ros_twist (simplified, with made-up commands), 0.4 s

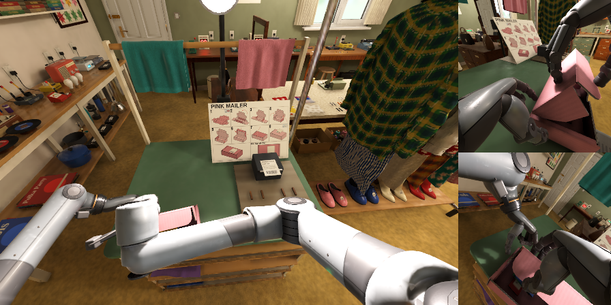R 394 220 939, -2 9 -100, 95 30 0, 49, tips 16 13 124, 26 79 125, 6 78 125, -15 79 121. L 448 274 857, -36 -45 -82, -77 64 -1, 40, tips 17 -8 124, 27 -85 125, 6 -44 75, -13 -40 67. Base. Head -6 43. Camera 132 -8 1454, 73 -7 -68, -10 -100 0

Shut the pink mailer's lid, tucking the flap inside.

right_twist: {linear: {x: 0.000, y: 0.001, z: -0.007}, angular: {x: -0.03, y: 0.09, z: 0.00}}
right_gripper: {position: 0.033}
right_thumb: {thumb_x: 0.004, thumb_y: 0.004, thumb_z: -0.002}
right_index: {index_x: 0.000, index_y: -0.007, index_z: -0.003}
right_middle: {middle_x: 0.000, middle_y: -0.004, middle_z: 0.000}
right_ring: {ring_x: 0.003, ring_y: -0.011, ring_z: 0.000}
left_twist: {linear: {x: 0.000, y: 0.000, z: 0.000}, angular: {x: 0.00, y: 0.00, z: 0.00}}
left_gripper: {position: 0.040}
left_thumb: {thumb_x: 0.000, thumb_y: 0.000, thumb_z: 0.000}
left_index: {index_x: 0.000, index_y: 0.000, index_z: 0.000}
left_middle: {middle_x: 0.000, middle_y: 0.000, middle_z: 0.000}
left_ring: {ring_x: 0.000, ring_y: 0.000, ring_z: 0.000}
cmd_vel: {linear: {x: 0.000, y: 0.000}, angular: {z: 0.000}}
head: {pan: 0.00, tilt: 0.00}
